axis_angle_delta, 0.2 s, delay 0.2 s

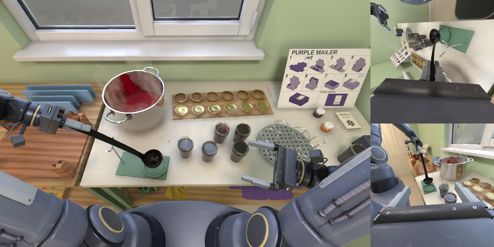R 268 -193 253, 35 92 -15, 93 -36 0, 110. L 371 328 264, 6 -77 -63, 8 63 -77, 8. Base. Head 0 54. Camera 44 0 755, 58 0 -81, 0 -100 0

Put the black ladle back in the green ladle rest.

right position: 0.0 0.0 0.0
left position: 0.1 0.0 -3.5; rotation: -0.03 0.13 0.99 0.5; gripper: 0.0
head: 0.1 -0.1
